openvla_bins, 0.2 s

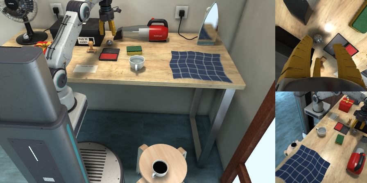R -183 -375 1284, 2 73 68, 76 43 -49, 67. Camera 1521, 0 -76 -65

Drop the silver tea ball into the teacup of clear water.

124 131 141 128 124 125 168
